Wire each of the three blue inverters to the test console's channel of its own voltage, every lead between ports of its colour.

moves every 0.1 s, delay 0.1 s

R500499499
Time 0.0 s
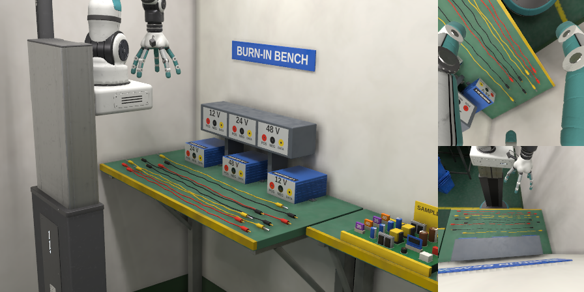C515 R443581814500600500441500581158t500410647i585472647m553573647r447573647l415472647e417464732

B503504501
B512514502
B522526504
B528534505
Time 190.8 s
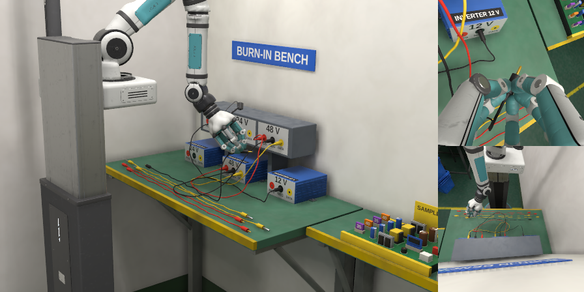C515 R522640762563576482452519414010t500488646i511496645m507510645r494512646l487494646e475492769

R496487540500484500500
R495488540500484500500
R494490539501484500500
R494491538501484500500
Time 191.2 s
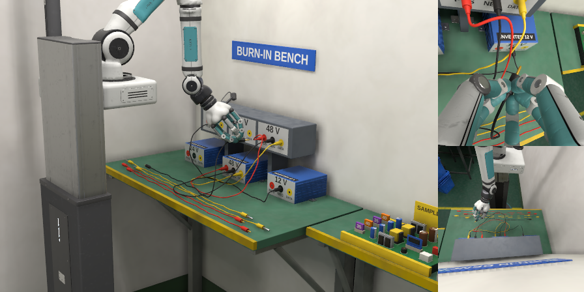C515 R520635781565576498474519405010t500488646i511496645m507510645r494512646l487494646e468487774

R493493537500484500500
R493494536500484500500
R493496536501484500500
R492498535501484500500
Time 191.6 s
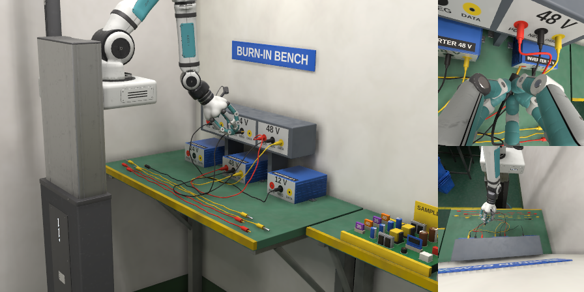C515 R517632798564576514498519402010t500488646i511496645m507510645r494512646l487494646e462485778

R492500534501484500500
R494502535501484500500
R495506535500485500500
R499512534500486500500
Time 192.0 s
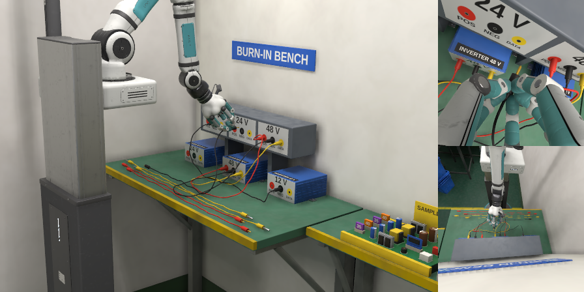C515 R514633815559576529522519404010t500488646i511496645m507510645r494512646l487494646e460486782

R504516531501488501500
R508516523501492501500
R508513513
R505506505
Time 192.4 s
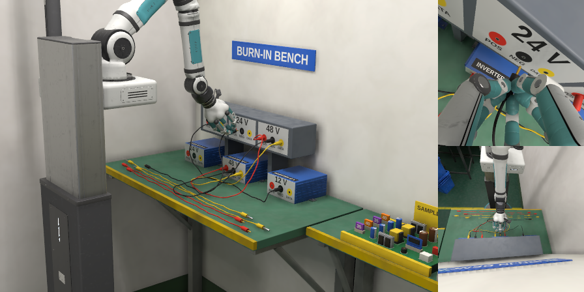C515 R516640828553576537535520409010t500488646i511496645m507510645r494512646l487494646e464493788

R501501500
hold
R500499498500499500500
hold
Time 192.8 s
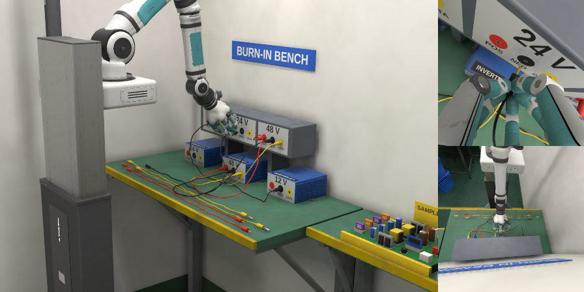C515 R517641829553576537536520409010t500488646i511496645m507510645r494512646l487494646e466495789

hold
hold
hold
R499499498
R500499497
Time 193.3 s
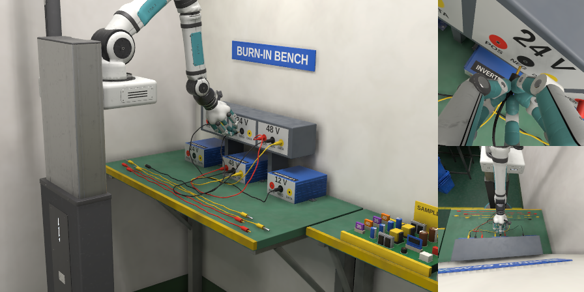C515 R517641829553576538536520409010t500488646i511496645m507510645r494512646l487494646e466495789

hold
hold
hold
R502497501500501501500
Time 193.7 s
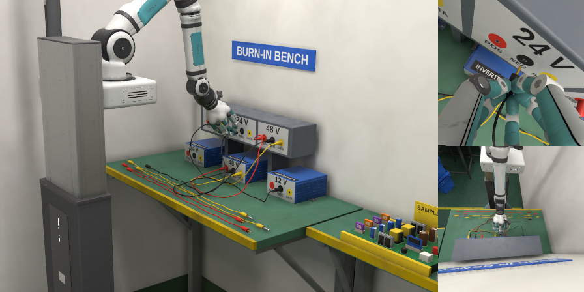C515 R517641828553576538536520409010t500488646i511496645m507510645r494512646l487494646e466495789

R505495502499502502500
R504496502
R502498501
R502499500
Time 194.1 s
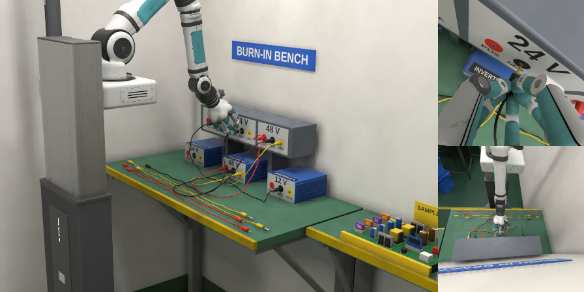C515 R519640829552577536534519408009t500488646i511496645m507510645r494512646l487494646e465494789

R503499500
R504499502
R506499503t500499501i501499501m501502502r500501501l499500501
R506499503t500501501i499500501m499499502r501500501l501501501
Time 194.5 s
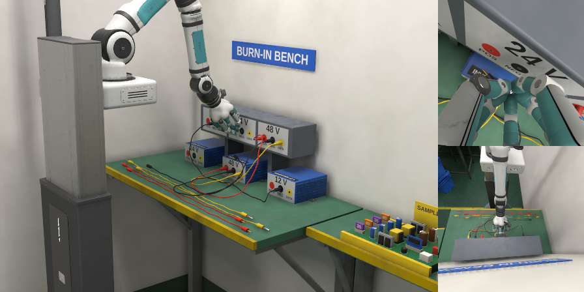C515 R520640831552577536534519408008t500488645i511496645m507510645r493509646l488495646e465494789

R506498503t500501499i498501499m499498499r502498498l503502498
R506497503501500499500t500501500i500500501m500499500r501499500l501501500
R505497502i499500499m499498499r501499499l502501499
R505497502500500500500t500503499i496501498m497496498r503496498l504502498
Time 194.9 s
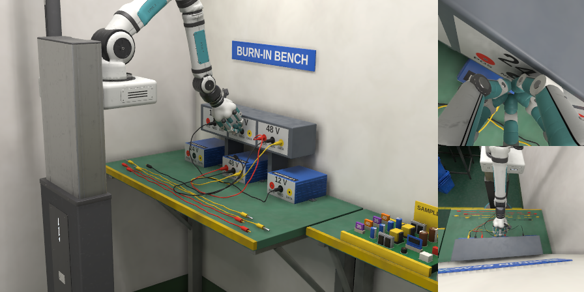C515 R523640833553577536535520408009t500488646i512496646m508510646r493509646l488496646e466495789

R505497503t500501500i499500500m499499500r501499500l501501500
R506496503t500502499i499500500m498498499r502498499l503501499
R507496504t500503499i498500499m498496498r503497498l504501498
Rt500501500i503499502m500498500r500499500l502500500
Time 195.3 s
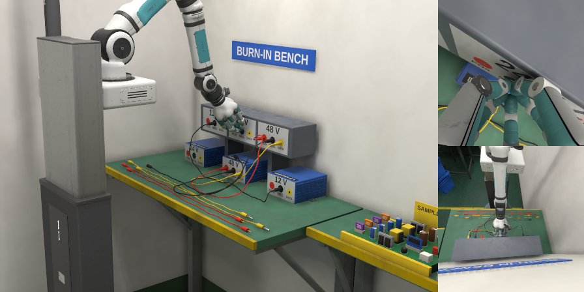C515 R524639833552577536534520408008t500489646i507498645m507511647r493509647l488496647e466495789

Ri505498503
Rt500499500i507497504
Ri509497504
Rt500499499i512496504m500499498r500501499l500500499
R503499500t500496499i517494505m502501498r498504499l496499499
R501500499t500494500i523491506m504504499r496506500l493498500
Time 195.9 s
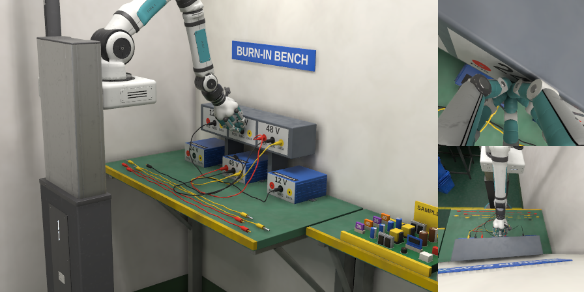C515 R525639834553577536534520408010t500487647i504499643m508512648r493510647l488495647e466494789

R500500499t500493500i526490506m504505499r495507500l492498500
R500499499i527490506m503504500
R500497499i527490507
R499497498i526491507l499500500
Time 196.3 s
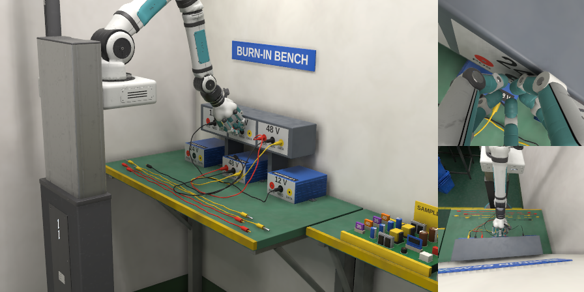C515 R523640833552577536534520408024t500480647i512496642m511516646r489516646l481494647e466495789

R495497496i525492507
R492497493i522493506
R490497491
R489498491i508497502
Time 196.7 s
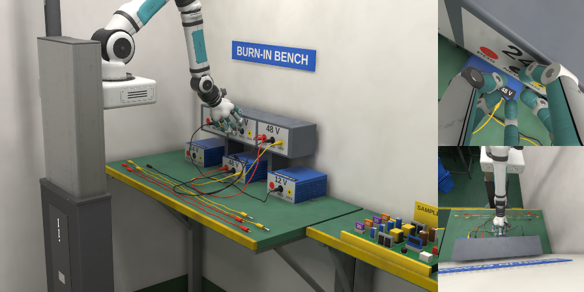C515 R520639831553577536535520408026t500479647i531489648m512517646r488517646l480493647e465493789

R492499493i492503499
Ri484506497
Ri483506497
hold
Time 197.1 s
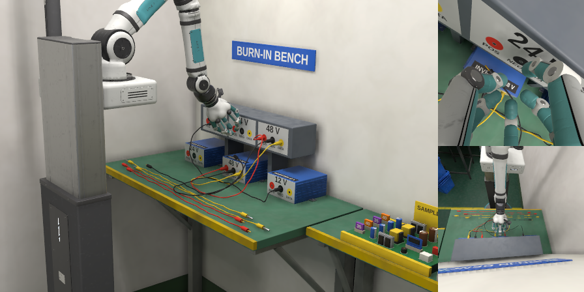C515 R517639828553577536534520408026t500479647i531490649m512517646r488517646l480493647e464492788

R499500498
R497503494500497500500
R495506490500493500500
R495510486500489500500
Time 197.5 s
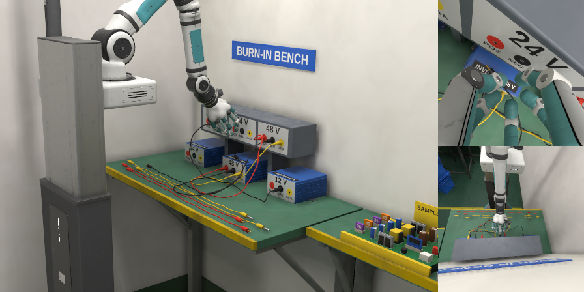C515 R517640828552577537536519409026t500479647i521493647m512517646r488517646l480493647e465493788

R496514483500487500500
R500518482501485500500
R504520482501483500500
R509521483500483500500
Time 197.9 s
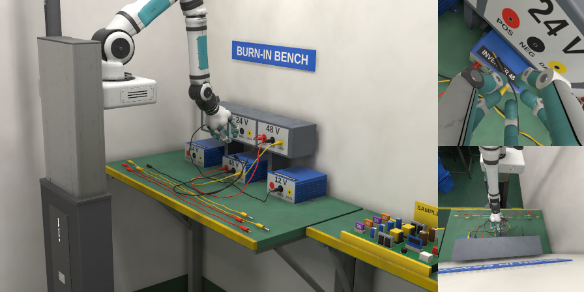C515 R515646822544577546553519418026t500479647i520493647m512517646r488517646l480493647e473497783

R513522484500483500500
R518526485501483500500
R521529487501484500500
R520530490500487500500
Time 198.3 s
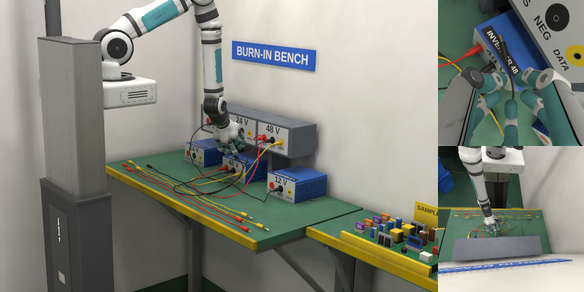C515 R521657815531576557573520434026t500479647i520493647m512517646r488517646l480493647e486508773

R518528494499490500500
R512523498500494500500
R506516500500497500500t500502500i497501499m499499500r500499500l502501500
R502507499t500505500i494502499m497496500r503496500l505502500
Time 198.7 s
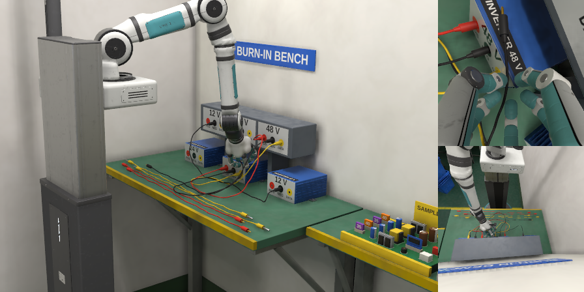C515 R529669813521576561582520446026t500479647i520493647m512517646r488517646l480493647e494522768

R500501498t500508500r505494500
R498500498t500505500i495502500m497496500r503496500l505502500
R498500498t500505500i496501500m497496500r503496500l506502500
Ri496501500m497496500r503496500
